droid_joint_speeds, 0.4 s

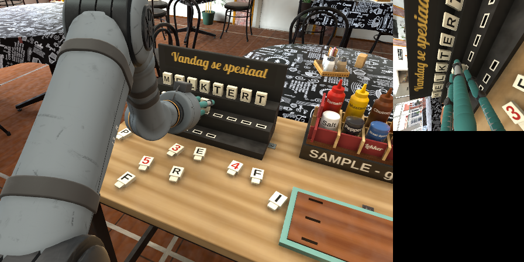R joints 41 -62 57 103 41 -57 38, 801 34 97, 92 1 -38, -19 -85 -49, 35. Torso joints 712. Base. Camera 153 -252 511, 74 35 -58, 43 -90 1

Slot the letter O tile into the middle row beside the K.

[-0.14, 0.20, -0.15, -0.01, -0.05, 0.52, -0.29, 0.79, 0.000, 0.000, 0.000, 0.000]
